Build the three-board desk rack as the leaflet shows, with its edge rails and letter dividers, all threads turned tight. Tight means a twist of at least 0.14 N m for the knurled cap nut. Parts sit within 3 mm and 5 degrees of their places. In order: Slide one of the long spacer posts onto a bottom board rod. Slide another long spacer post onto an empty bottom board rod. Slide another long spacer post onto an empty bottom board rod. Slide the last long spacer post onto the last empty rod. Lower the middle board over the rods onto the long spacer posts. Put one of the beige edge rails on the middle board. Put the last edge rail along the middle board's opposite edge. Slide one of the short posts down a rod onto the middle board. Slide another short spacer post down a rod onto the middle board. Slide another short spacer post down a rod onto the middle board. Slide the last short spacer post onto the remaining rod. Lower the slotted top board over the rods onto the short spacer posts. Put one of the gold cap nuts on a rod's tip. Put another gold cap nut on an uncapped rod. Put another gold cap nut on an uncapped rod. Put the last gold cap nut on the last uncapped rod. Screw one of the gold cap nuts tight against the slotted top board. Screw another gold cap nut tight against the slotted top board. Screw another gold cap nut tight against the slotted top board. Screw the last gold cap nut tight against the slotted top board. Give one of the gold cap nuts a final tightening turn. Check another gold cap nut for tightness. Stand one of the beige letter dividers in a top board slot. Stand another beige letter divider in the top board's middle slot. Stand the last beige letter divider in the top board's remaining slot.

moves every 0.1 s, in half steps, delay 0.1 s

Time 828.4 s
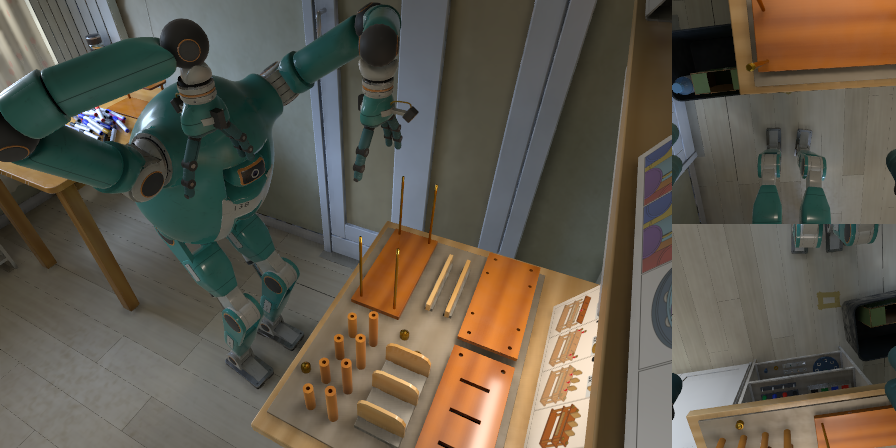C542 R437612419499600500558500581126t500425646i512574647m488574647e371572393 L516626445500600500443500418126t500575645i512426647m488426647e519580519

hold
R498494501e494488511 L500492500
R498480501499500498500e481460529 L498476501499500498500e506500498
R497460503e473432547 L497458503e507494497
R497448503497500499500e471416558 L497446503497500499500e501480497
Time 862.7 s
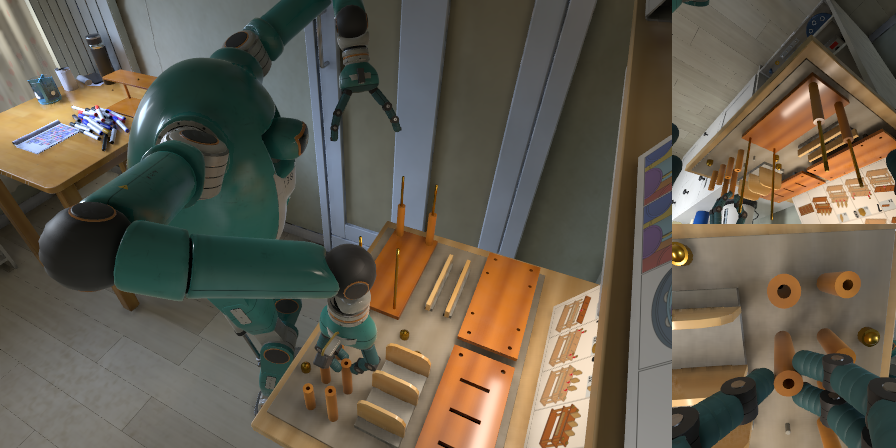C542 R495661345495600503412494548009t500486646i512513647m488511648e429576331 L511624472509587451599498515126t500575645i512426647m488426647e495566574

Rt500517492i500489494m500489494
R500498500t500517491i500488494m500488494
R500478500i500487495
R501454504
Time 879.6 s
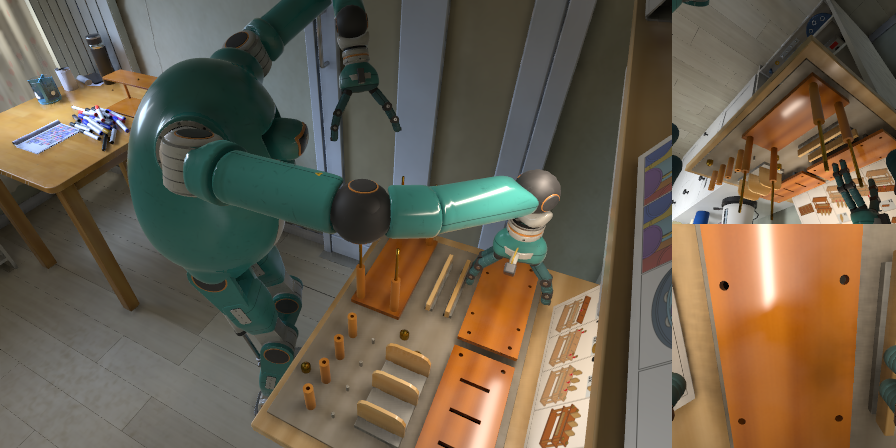C542 R575667388500600500412500548126t500428645i512571647m488570647e503600369 L511624472509587451599498515126t500575645i512426647m488426647e495567574

R499544503
R498552501
R500540500
R500522500
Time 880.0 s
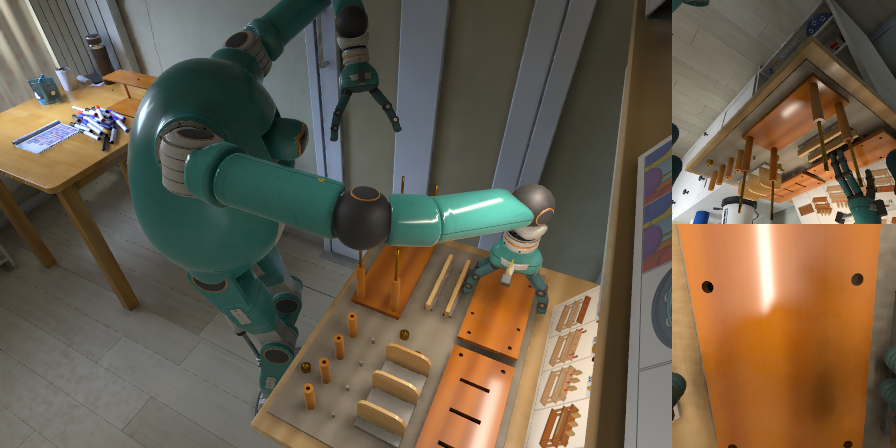C542 R575676389500600500412500548126t500428645i512571647m488570647e503604370 L511624472509587451599498515126t500575645i512426647m488426647e495567574

hold
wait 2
Rt500506501i500496500m500497500
Rt500507501m500496500
Rt500506500i500496499
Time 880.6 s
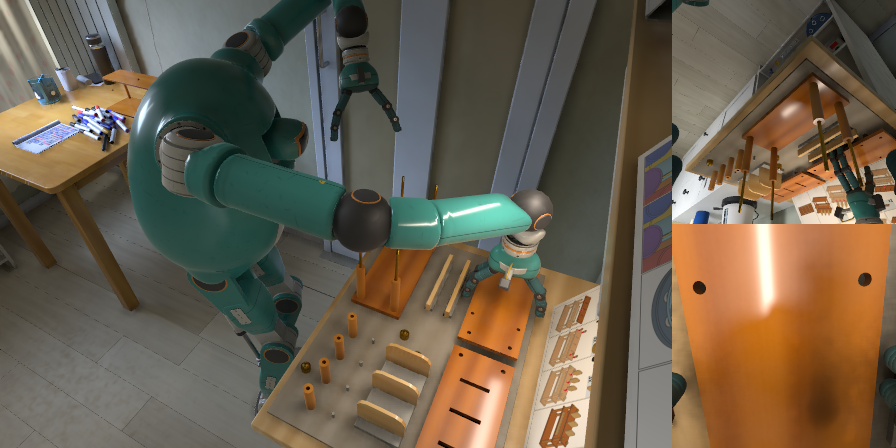C542 R575677388500600500412500548121t500431646i512569647m488568647e503605370 L511624472509587451599498515126t500575645i512426647m488426647e495567574

Rt500503500i500496500m500497500
Rt500502500i500496500m500497500
Ri500495500m500497499
Rt500502500i500495500m500497499
Rt500503500i500501500m500497500
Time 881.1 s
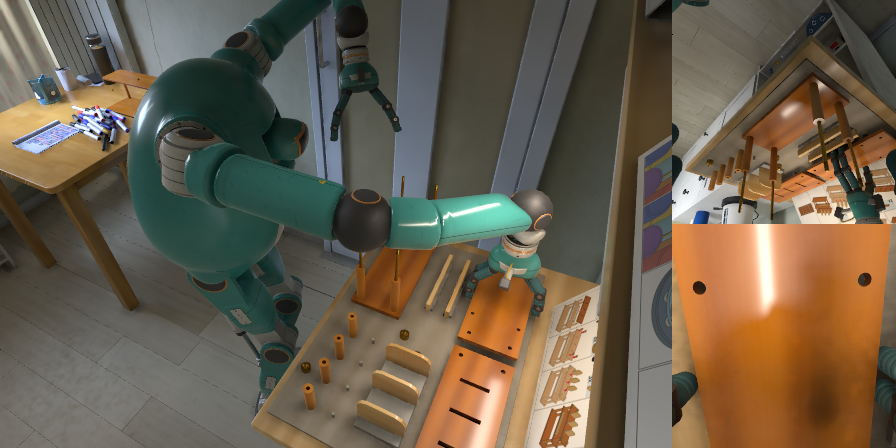C542 R575677389500600500412500548110t500436646i512562647m488563647e503605370 L511624472509587451599498515126t500575645i512426647m488426647e495567574

Rt500501500m500495500
Rt500498500m500495500
Rt500505501i500494501m500495501
Rt500518502i500484502m500488502
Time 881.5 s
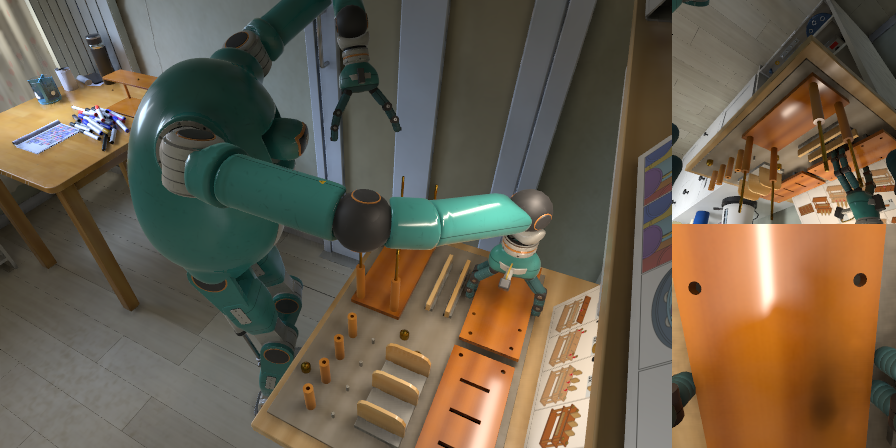C542 R575677388500600500412500548109t500435646i512563647m488560646e503605370 L511624472509587451599498515126t500575645i512426647m488426647e495567574

Rt500530501i500476502m500481502
Rt500531500i500477501m500477501
R499496503t500531500i500476501m500476501
R493472505
R485442510
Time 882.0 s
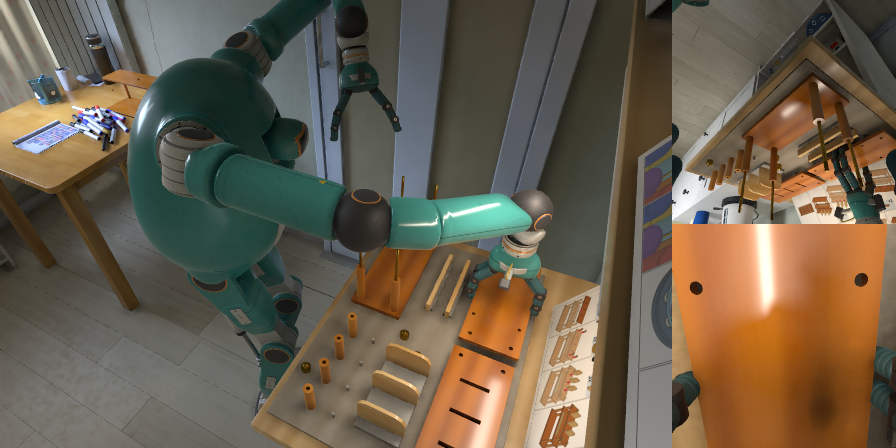C542 R575676389500600500412500548104t500439646i512560647m488560647e503604369 L511624472509587451599498515126t500575645i512426647m488426647e495567574

R465418520
R448410531
R438402534503500501500
R436402535
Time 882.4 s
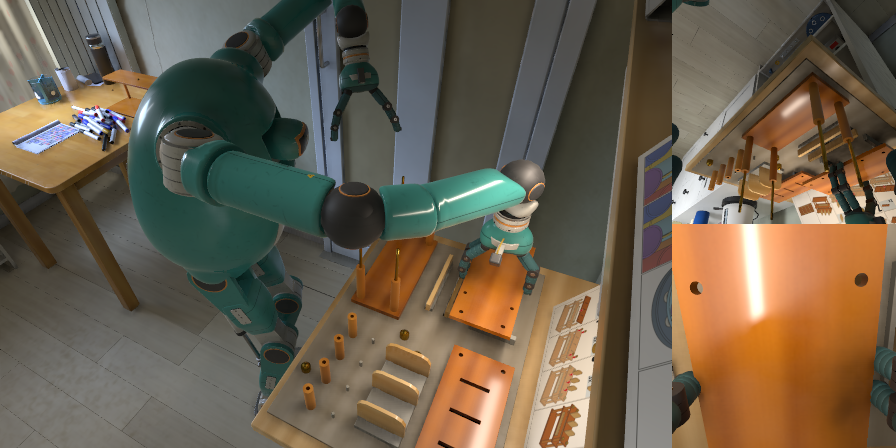C542 R566659393501600499412501548104t500439646i512560647m488560647e497593360 L511624472509587451599498515126t500575645i512426647m488426647e495567574

R436402535
R439404536e473444485
R439410536
R439420536
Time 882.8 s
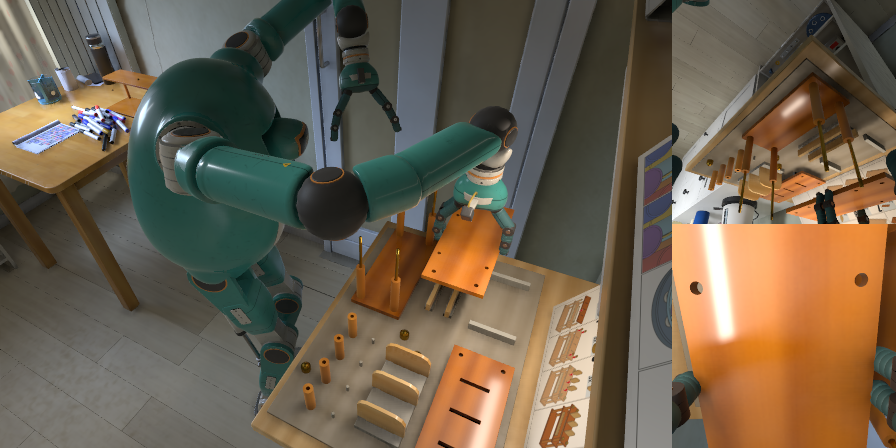C542 R553638400501600500412501548104t500439646i512560647m488560647e491581356 L511624472509587451599498515126t500575645i512426647m488426647e495566574

R435452536
R430478540
R419498546
R412506549
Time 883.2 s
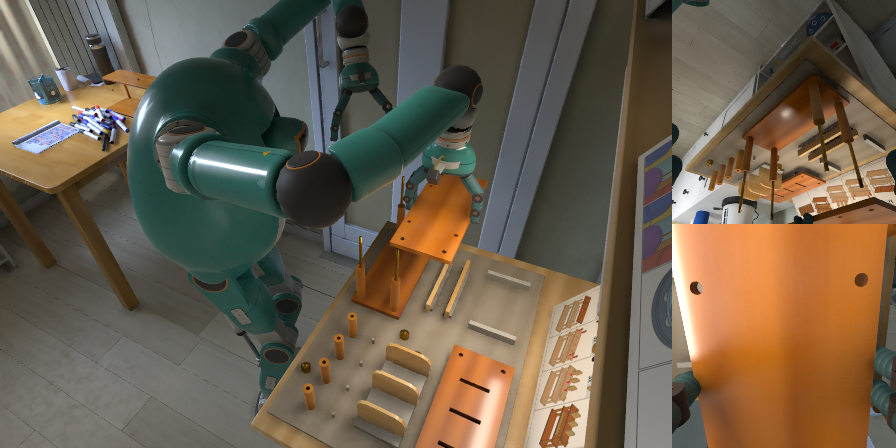C542 R538629408501600499412501548104t500439646i512560647m488560647e486577353 L511624472509587451599498515126t500575645i512426647m488426647e495566574

R428510541
R452510527501500504500
R479506512
hold
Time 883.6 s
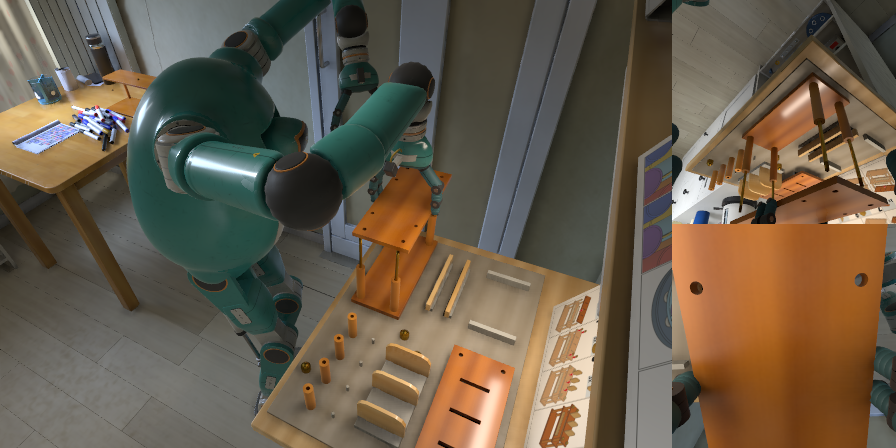C542 R525631415500600500412501548104t500439646i512560647m488560647e485577351 L511624472509587451599498515126t500575645i512426647m488426647e495566574

R500500500
hold
R500500500
R500508500499500498500
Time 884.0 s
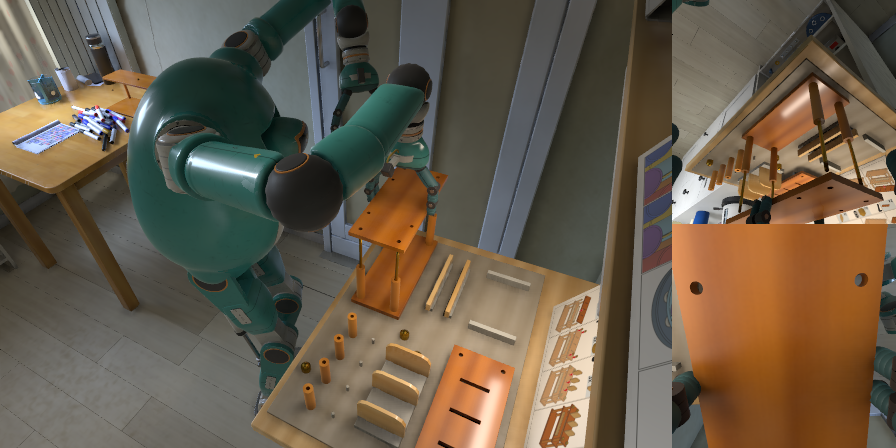C542 R525632415500600500412500548104t500439646i512560647m488560647e485577351 L511624472509587451599498515126t500575645i512426647m488426647e495566574

R498516501
R498518501499500498500
R500514500
R500508500
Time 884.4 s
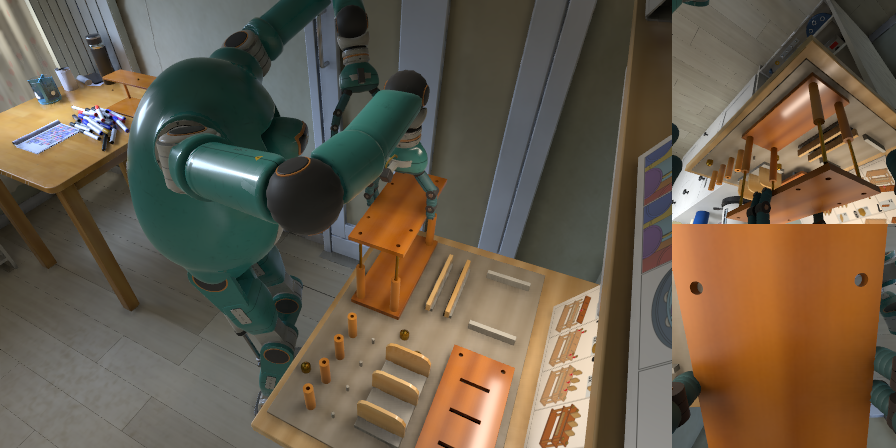C542 R524635415501600499412501548104t500439646i512560647m488560647e485578351 L511624472509587451599498515126t500575645i512426647m488426647e495566574

hold
hold
hold
R500522500
R500544500498500501500
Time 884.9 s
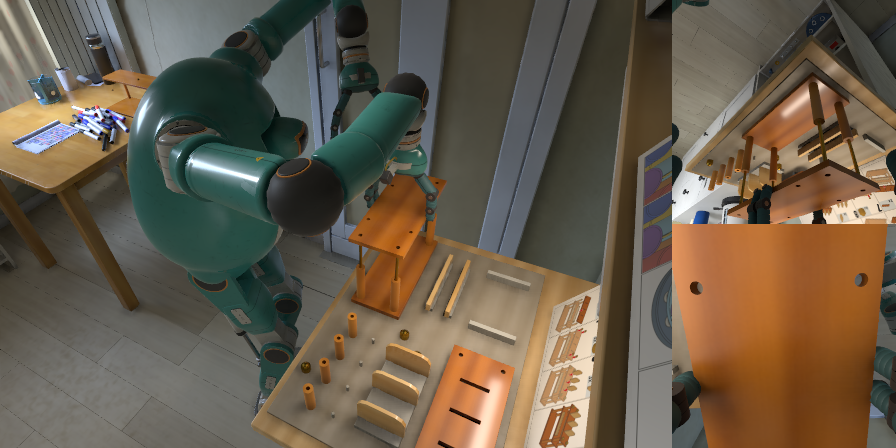C542 R524637416501600499412501548104t500439646i512560647m488560647e485579351 L511624472509587451599498515126t500575645i512426647m488426647e495566574

R500556500e509518501
R500556500e506518500
R499554498499500498500e506520498
R497550499
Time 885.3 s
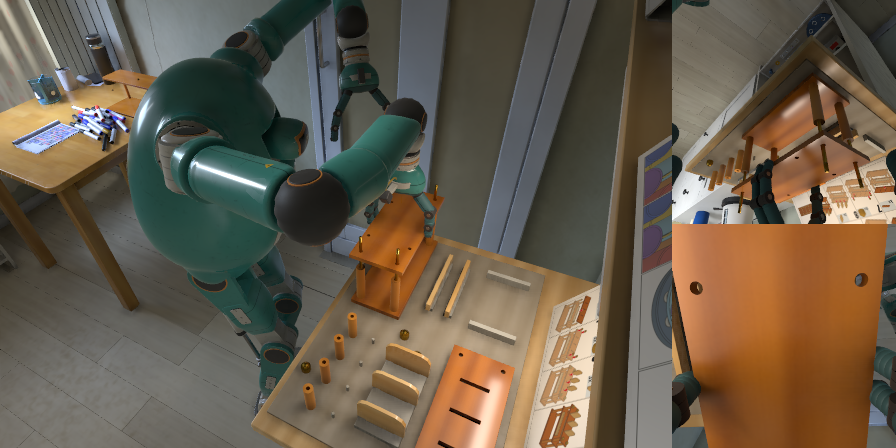C542 R525649415501600498412502548104t500439646i512560647m488560647e487583351 L511624472509587451599498515126t500575645i512426647m488426647e495566574

R498538501
R500520500
R500510500
hold
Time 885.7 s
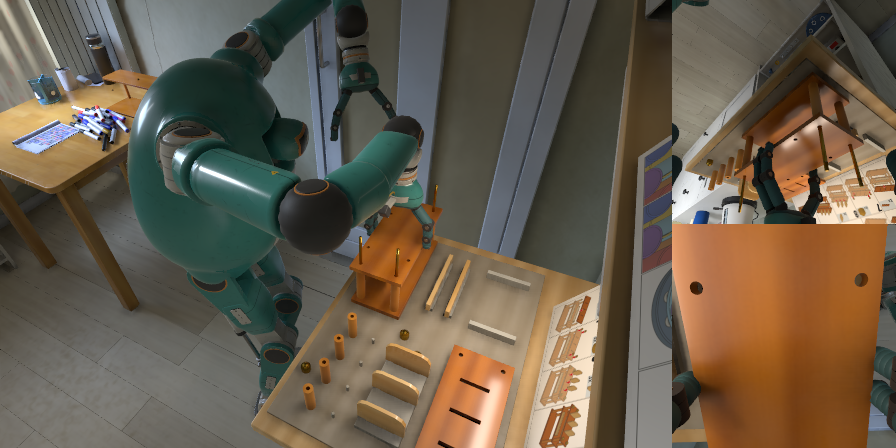C542 R524655415502600498412502548104t500439646i512560647m488560647e488586351 L511624472509587451599498515126t500575645i512426647m488426647e495566574

hold
Rt500523501i500482501m500482501
Rt500508501i500494501m500494501
Rt500499500i500501500m500501500
Rt500498500i500502500m500502500
Rt500497500i500503500m500503500
Rt500497500i500504500m500504500
Rt500492500i500508500m500508500
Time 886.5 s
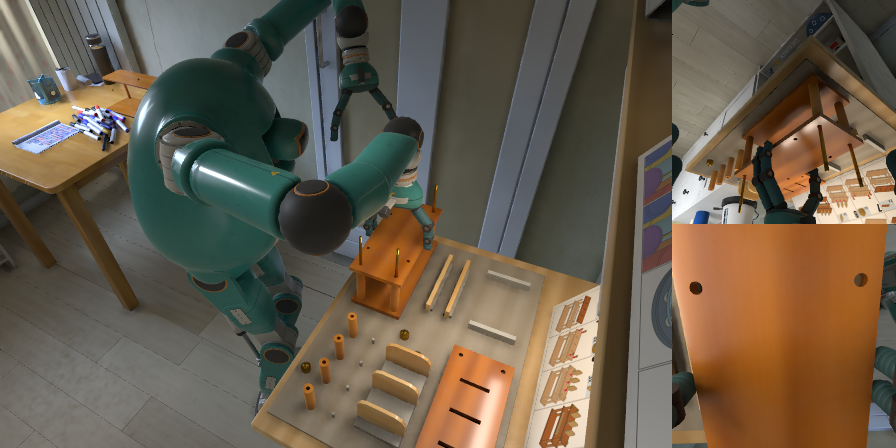C542 R524655415502600498412502548112t500435646i512564647m488564647e488586351 L511624472509587451599498515126t500575645i512426647m488426647e495567574

hold
Rt500496500
hold
R500498500
R500480500
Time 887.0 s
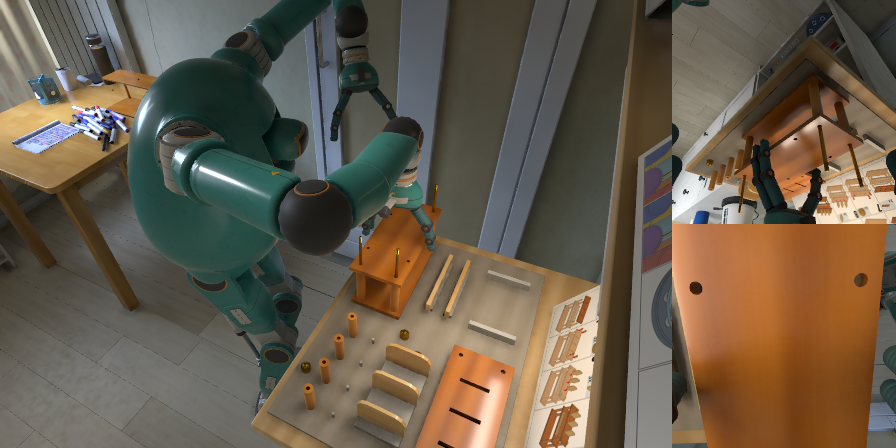C542 R524655415502600498412502548125t500428646i512571647m488570647e488586351 L511624472509587451599498515126t500575645i512426647m488426647e495567574

R500466500
R500472500
R500490500
hold
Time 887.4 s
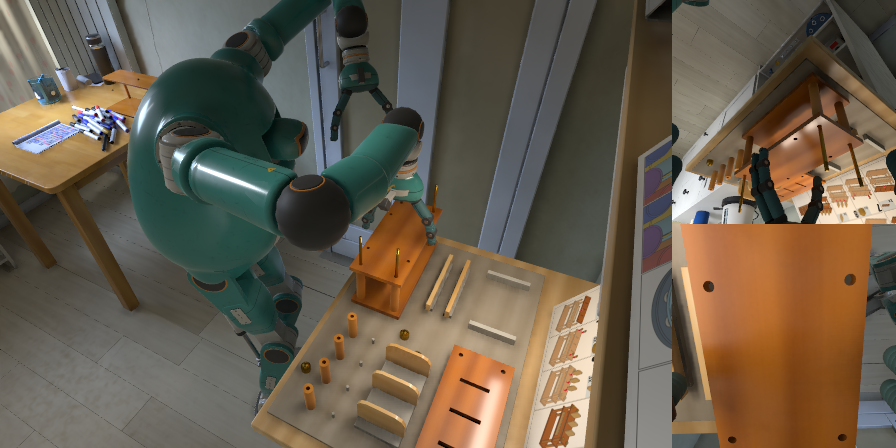C542 R524650415502600498412502548125t500428646i512570647m488570647e487584351 L511624472509587451599498515126t500575645i512426647m488426647e495567574

hold
R516494492t500504500i500497500m500496500
R530488484501500502500t500512500i500489500m500488500
R537486479t500512500i500489500m500488500
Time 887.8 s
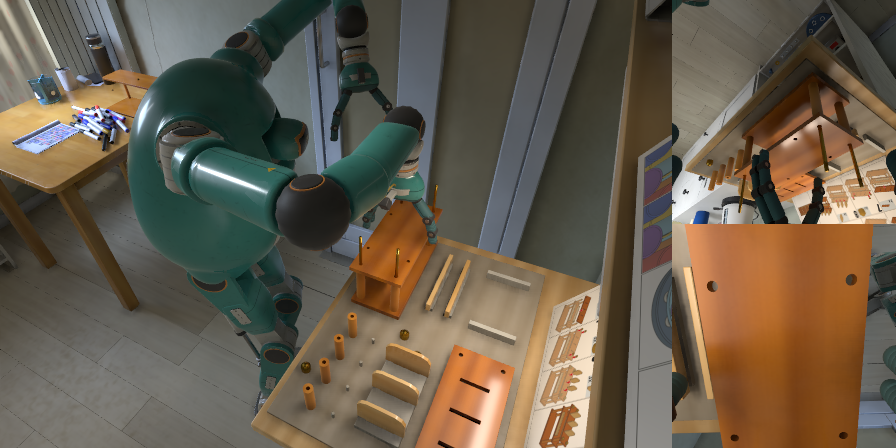C542 R526649414501600498412502548120t500431646i512569647m488568647e487584351 L511624472509587451599498515126t500575645i512426647m488426647e495567574

R537488479t500509500i500490500m500489500
R543488477501500502500t500506500i500490500m500489500
R546486476i500490500m500488500
R548486475t500505500i500490500m500488500
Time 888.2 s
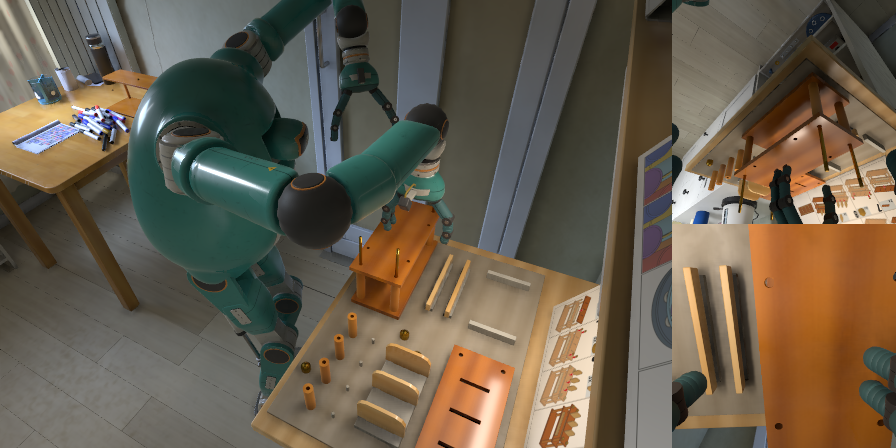C542 R535646410499600499412500548094t500443646i512555647m488553647e488584352 L511624472509587451599498515126t500575645i512426647m488426647e495567574

R548486473501500502500t500507500i500490500m500488500
R539498479t500508500i500489500m500488500
R527510485t500508500i500489500m500488500
R521518488500500500500t500508500i500489500m500488500
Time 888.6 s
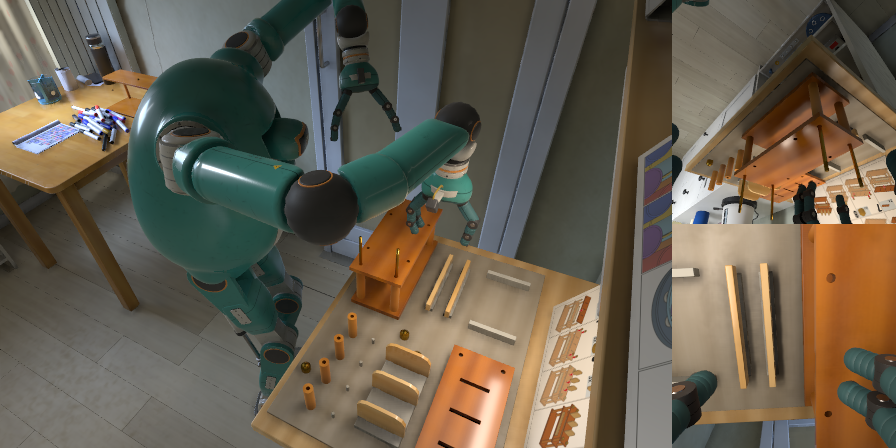C542 R544645405498600500412498548073t500450646i512542647m488539647e490585354 L511624472509587451599498515126t500575645i512426647m488426647e495567574

R523520487502500499500t500509500i500488500m500488500
R525534486t500509500i500488500m500488500
R527548485501500502500t500510499i500487499m500488499
R527556485t500512499i500488499m500494499
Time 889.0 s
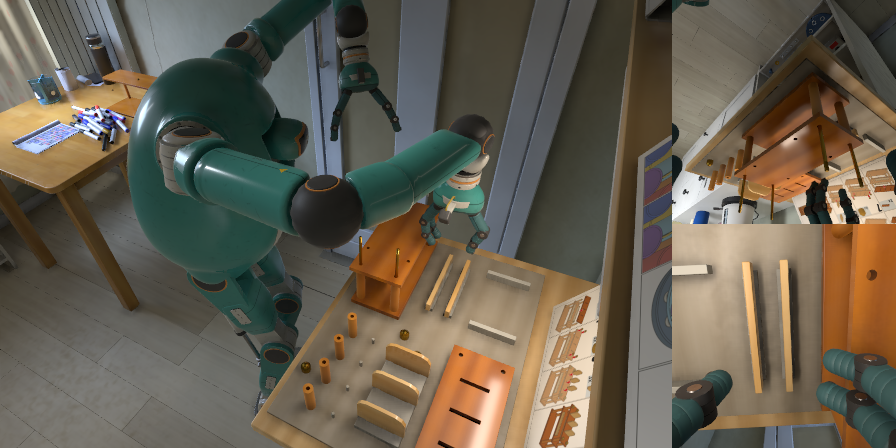C542 R549651403497600501412497548049t500461646i512529647m488525647e492589355 L511624472509587451599498515126t500575645i512426647m488426647e495567574

R527554485501500502500t500512500i500494500m500495500e511522511
R519546488t500512500i500495500
R512538493502500499500t500506500i500499500m500500501
R507536495t500506498i500492498m500494498
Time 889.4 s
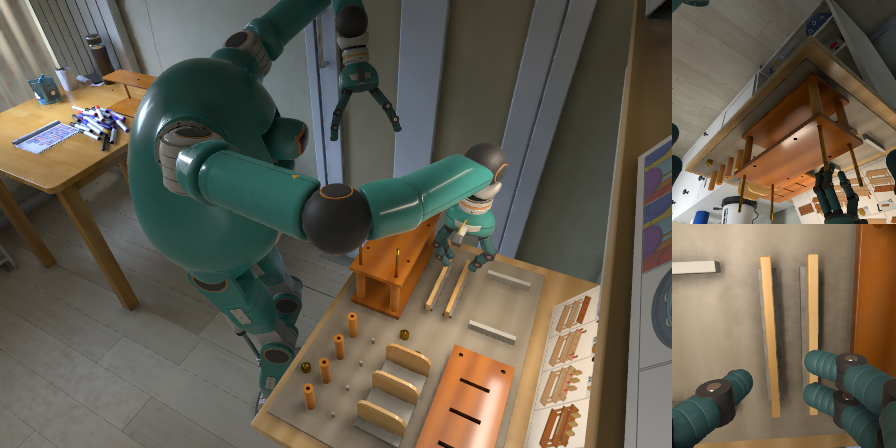C542 R554662400496600502412495548028t500475646i512520647m488519647e494594357 L511624472510587451599498515126t500575645i512426647m488426647e495566574

R509530495500500500500t500503500i500499500m500499500
R507520495t500505499i500496499m500496499
R502508499t500512497i500493498m500492498
Rt500501500i500501500m500501500
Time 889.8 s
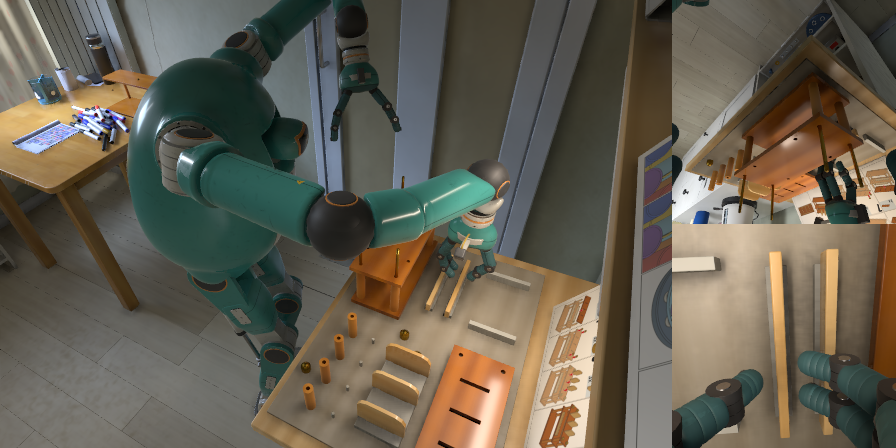C542 R555667399495600502412495548020t500480645i512516646m488516646e495596358 L511624472509587451599498515126t500575645i512426647m488426647e495566574

Rt500499501i500503501m500504501
R500504500
R502522499i500503501
R502542499
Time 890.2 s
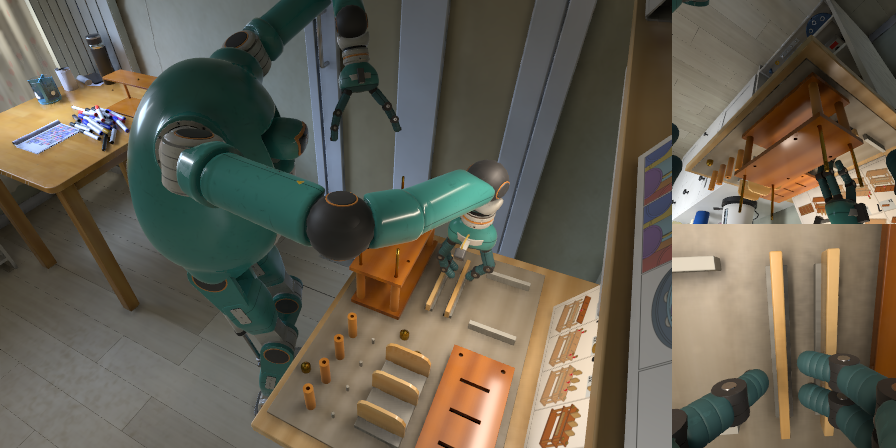C542 R555668399496600502412495548019t500481645i512517646m488518646e495597358 L511624472509587451599498515126t500575645i512426647m488426647e495566574

R500548500
R500540500
R501522502
hold
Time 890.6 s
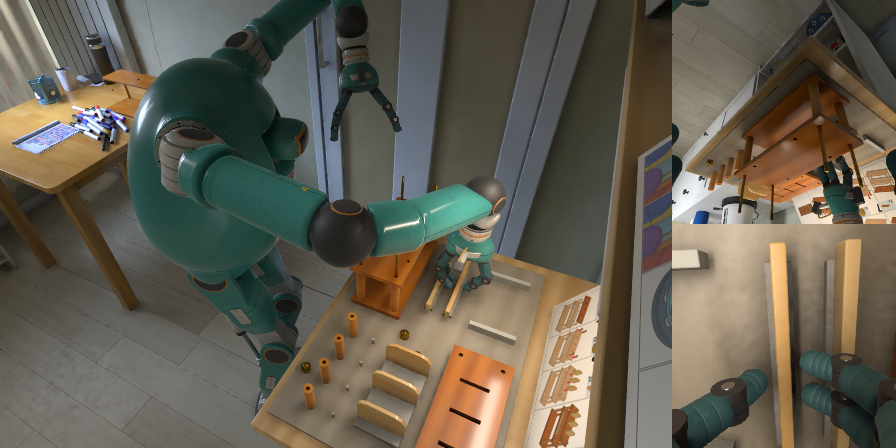C542 R555677399495600502412495548020t500481645i512518647m488518647e496601359 L511624472509587451599498515126t500575645i512426647m488426647e495566574

hold
Rt500503500i500496500m500496500
Rt500504500i500495500m500495500
Rt500504500i500495500m500495500
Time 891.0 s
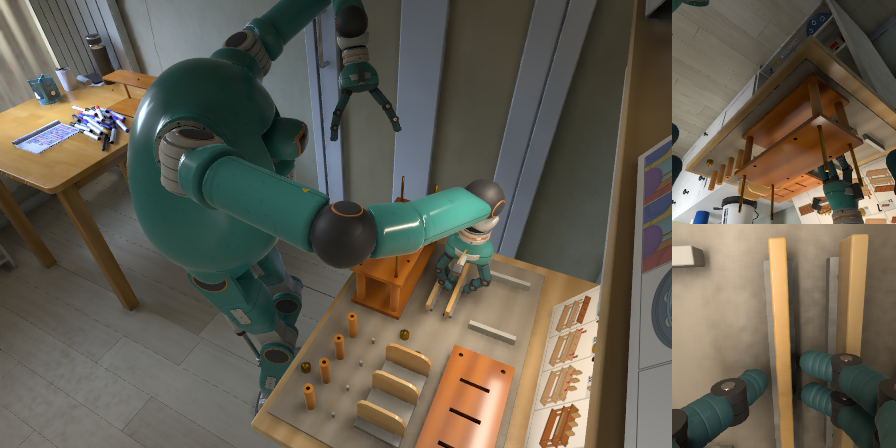C542 R555677400496600502412495548018t500482645i512517647m488517647e496601359 L511624472509587451599498515126t500575645i512426647m488426647e495566574

Rt500504500i500495500m500495500
Rt500504500i500495500m500495500
Rt500504500i500495500m500495500
Rt500504500i500495500m500495500
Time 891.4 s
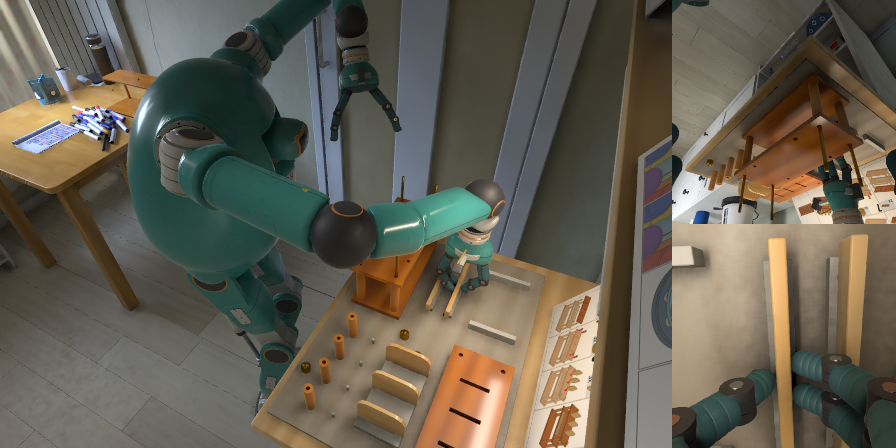C542 R555677400496600502412495548008t500487645i512511647m488511647e496601359 L511624472509587451599498515126t500575645i512426647m488426647e495566574

Rt500504498i500496498m500496498
Rt500515492i500488494m500488494
Rt500525485i500480489m500480489
R500496500t500528483i500478488m500478488
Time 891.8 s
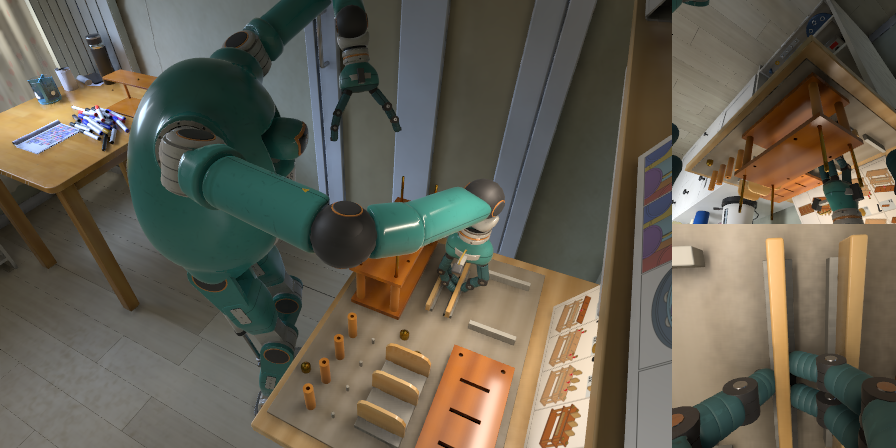C542 R555677399495600502412495548003t500489644i512509646m488509646e496601359 L511624472509587451599498515126t500575645i512426647m488426647e495566574

R498472501t500527484
R491442505m500479489
R472414517
R454396524
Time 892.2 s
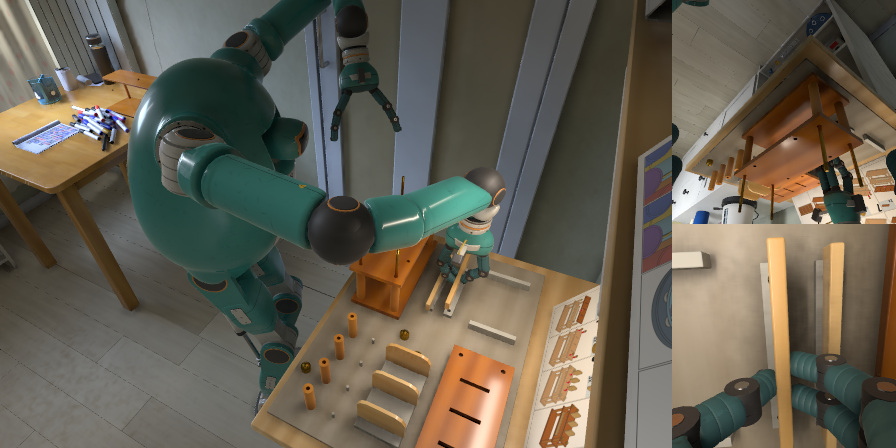C542 R553666401496600502412495548003t500489644i512509646m488509646e494596356 L511624472509587451599498515126t500575645i512426647m488426647e495566574

R443388530
R436392535501500502500
R421422545e475452486
R405456554
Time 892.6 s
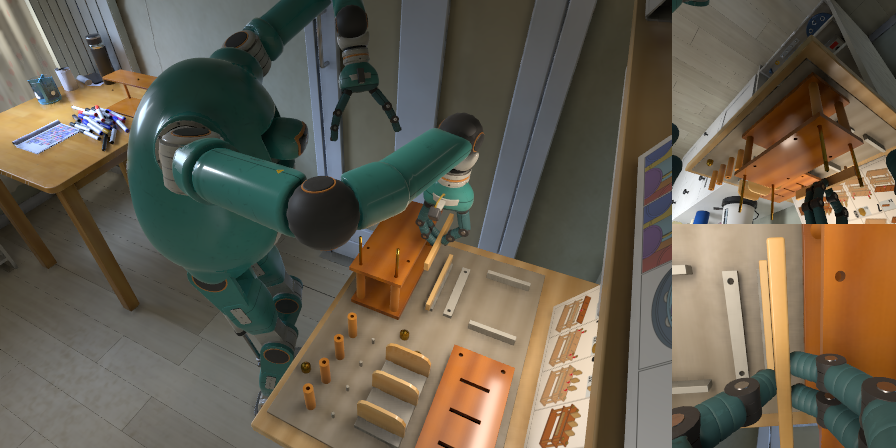C542 R539645408496600502412496548003t500489644i512509646m488509646e489584352 L511624472509587451599498515126t500575645i512426647m488426647e495566574

R394486560
R394506558
R418518544
R449524528503500503500
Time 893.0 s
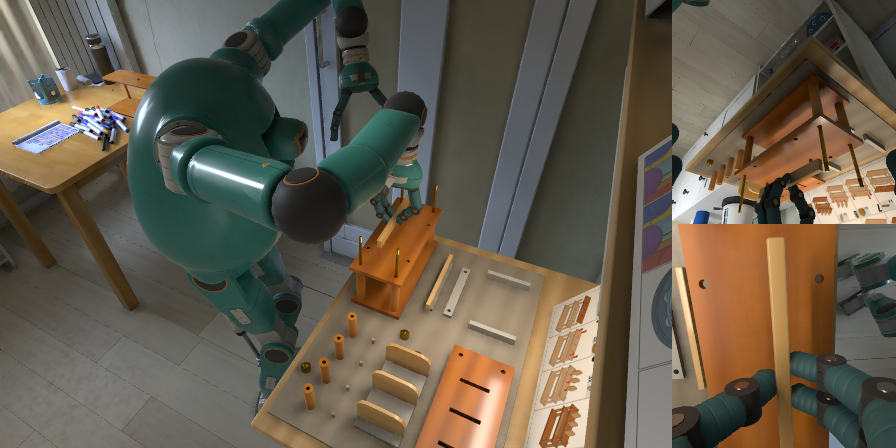C542 R518644419497600501412497548003t500489644i512509646m488509646e486582351 L511624472509587451599498515126t500575645i512426647m488426647e495566574

R477518513
R493508505501500502500
hold
hold
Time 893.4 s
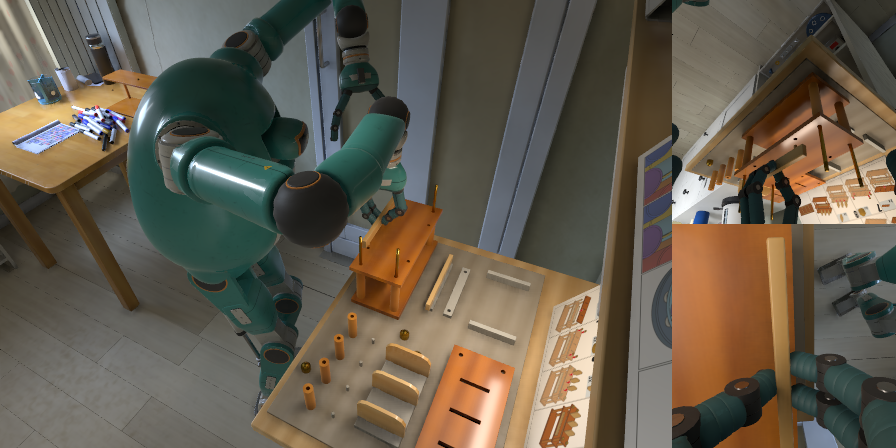C542 R515647421496600502412495548003t500489644i512509646m488509646e487583351 L511624472509587451599498515126t500575645i512426647m488426647e495566574

R503508501501500504500
R503514501500500506500
R501514502500500506500
R501506502
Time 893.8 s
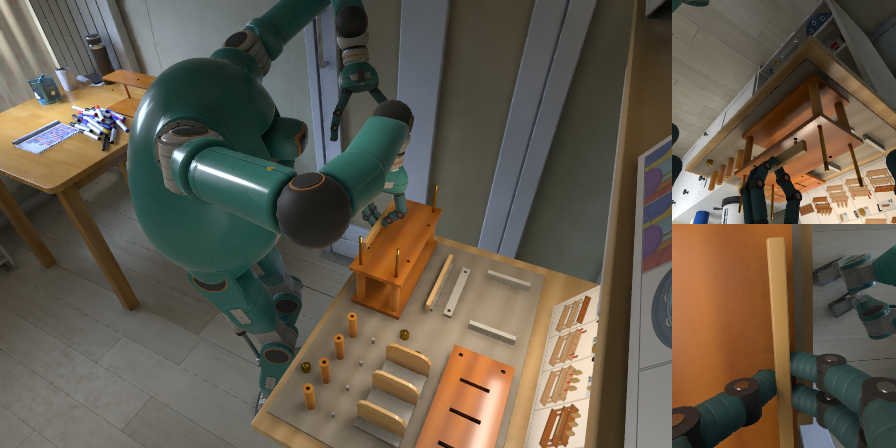C542 R515649421492600503413492548003t500489644i512509646m488509646e488584351 L511624472509587451599498515126t500575645i512426647m488426647e495566574

hold
R500500500
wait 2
R500504500
R500506500
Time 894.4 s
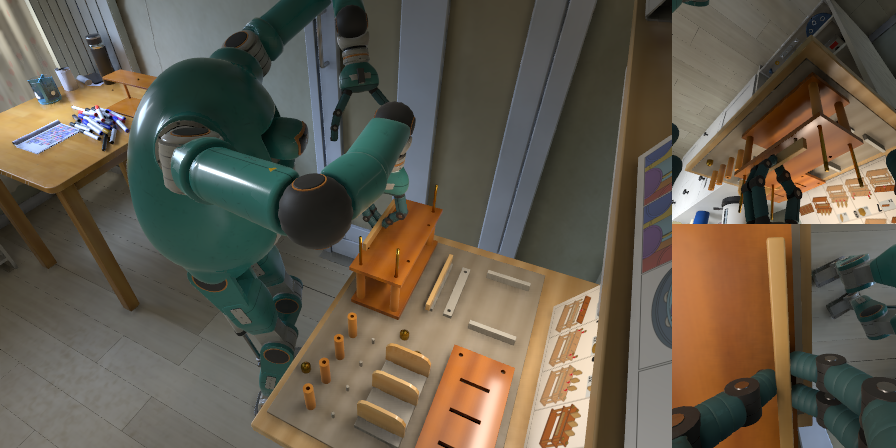C542 R515649421492600503413492548003t500489644i512509646m488509646e488585351 L511624472509587451599498515126t500575645i512426647m488426647e495566574

hold
hold
hold
R500504500499500498500
R500506500499500496500
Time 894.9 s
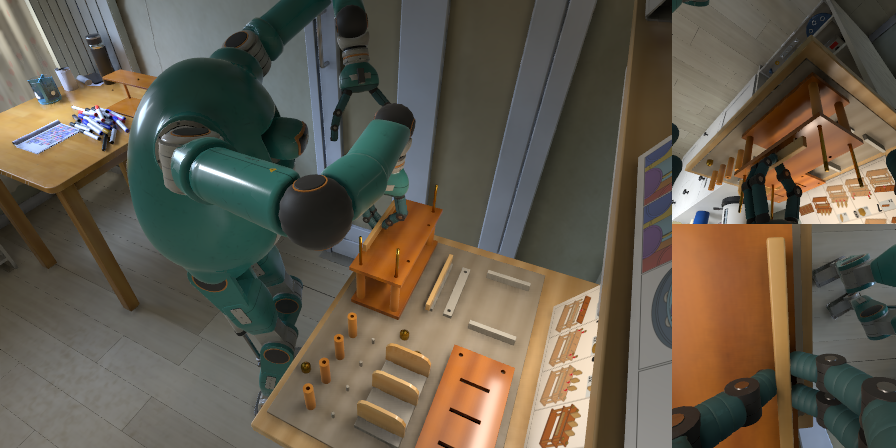C542 R515650421492600503413492548003t500489644i512509646m488509646e488585351 L511624472509587451599498515126t500575645i512426647m488426647e495566574

R498508501
R500508500
R500506500
hold
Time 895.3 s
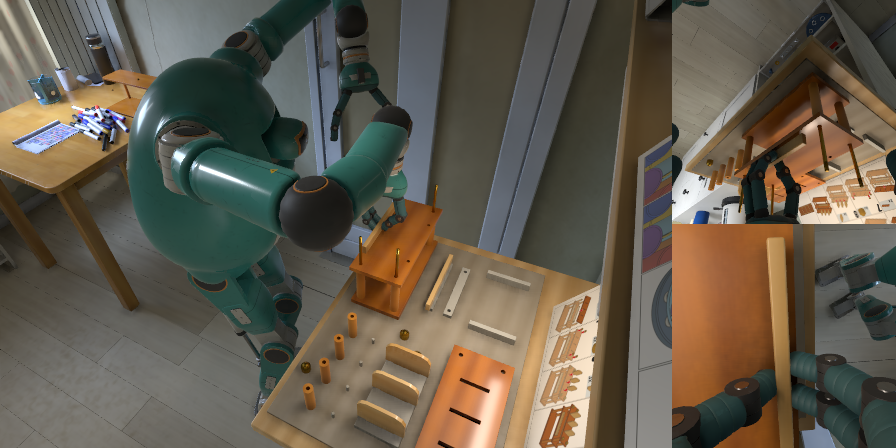C542 R515652421494600502412493548003t500489644i512509646m488509646e488585351 L511624472509587451599498515126t500575645i512426647m488426647e495566574

hold
Rt500520490i500483492m500483492
Rt500507497i500494498m500494498
Rt500499500i500501500m500501500
Rt500498500i500502500m500502500
Rt500497500i500503500m500503500
Rt500496500i500504500m500504500
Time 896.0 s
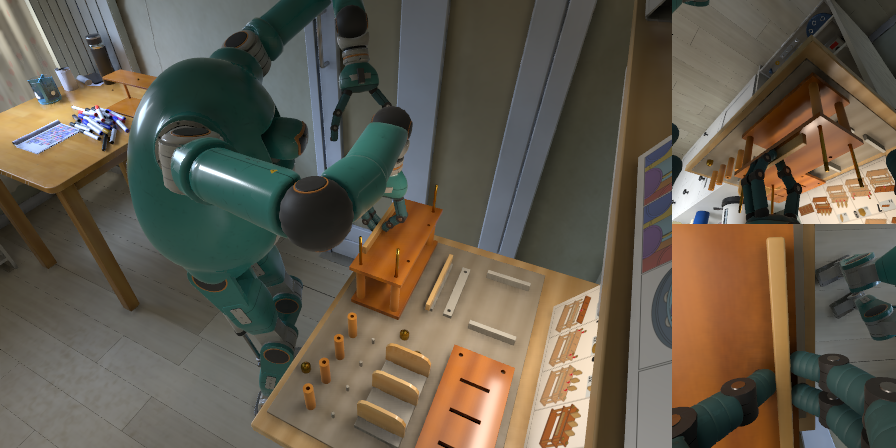C542 R515652421494600502412493548008t500486644i512512646m488512646e488586351 L511624472509587451599498515126t500575645i512426647m488426647e495566574

Rt500493500i500507500m500507500
Rt500495501
Rt500496501
Rt500497501
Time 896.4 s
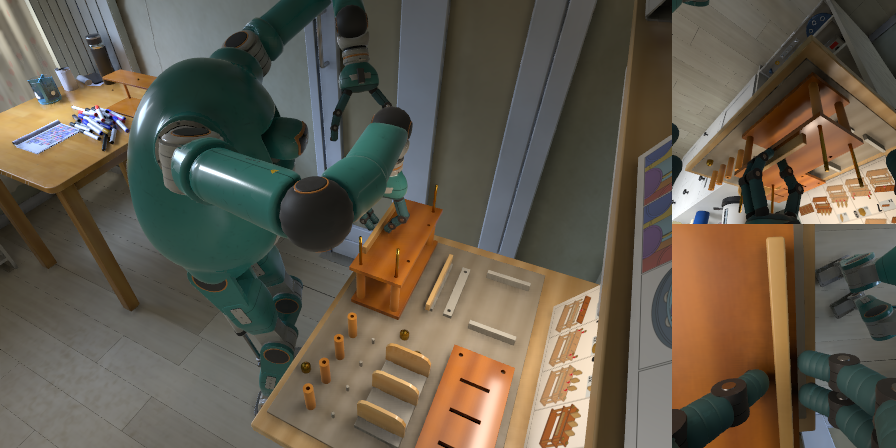C542 R515652421494600502412493548019t500481645i512518646m488518646e488585351 L511624472509587451599498515126t500575645i512426647m488426647e495566574

R500496500
R500476500t500497501
R502454499t500500501
R507452495t500501500e492472501
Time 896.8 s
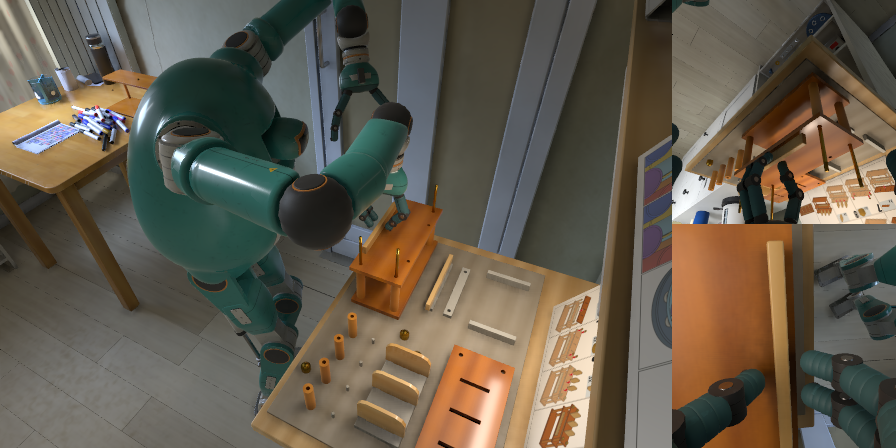C542 R515647421494600502412493548023t500479646i512518646m488518646e487583351 L511624472509587451599498515126t500575645i512426647m488426647e495566574

R519466488
R548482473501500502500
R576494458
R593502447503500501500
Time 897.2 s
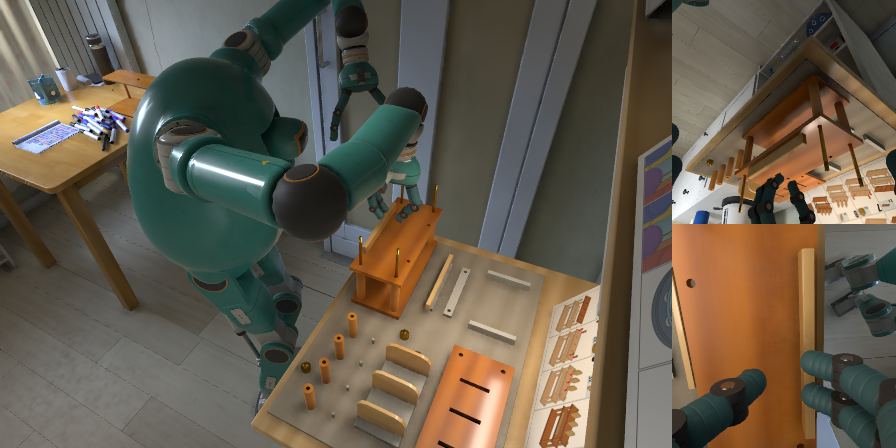C542 R525642416493600503413492548021t500480645i512519646m488518646e487582352 L511624472509587451599498515126t500575645i512426647m488426647e495566574

R597510446503500501500
R589536448501500502500
R577564455501500502500
R564586465
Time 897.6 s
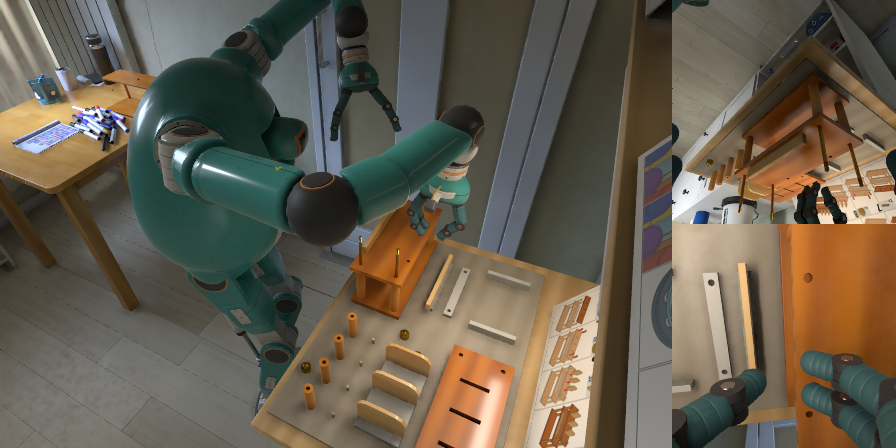C542 R544649406490599505413489548021t500480645i512519646m488518646e491588355 L511624472509587451599498515126t500575645i512426647m488426647e495566574

R551594472500500500500
R535584480500500500500
R520562490
R507532497
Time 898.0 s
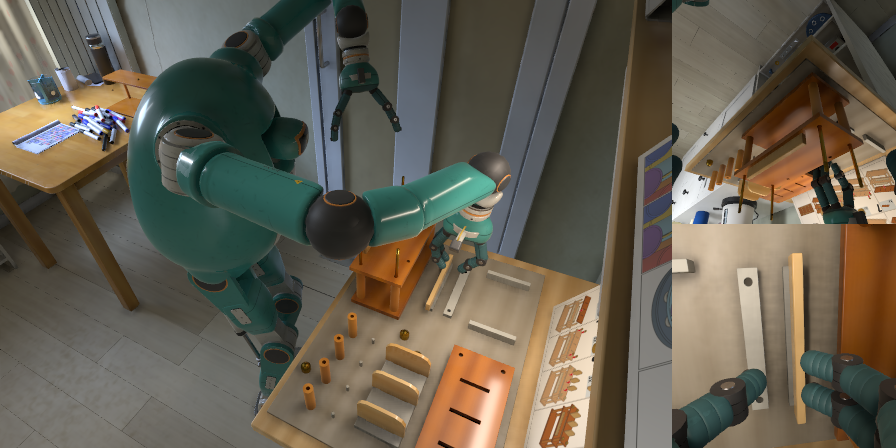C542 R552666401489599506413487548021t500480645i512519646m488518646e495597358 L511624472509587451599498515126t500575645i512426647m488426647e495566574

R500512500
hold
hold
R490518506500498500500
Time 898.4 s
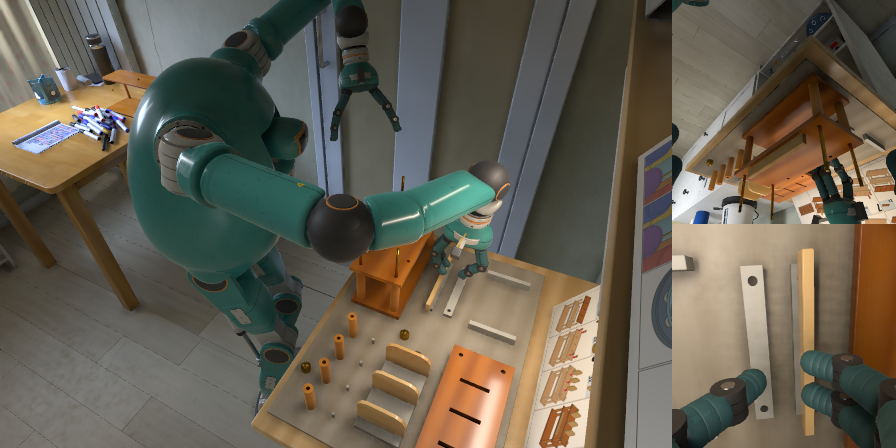C542 R552667401489599506413488548021t500480645i512519646m488518646e495598358 L511624472509587451599498515126t500575645i512426647m488426647e495566574

R477536513e495508493
R476540511e495510493
R484532508e498510494
R488526507e499510498
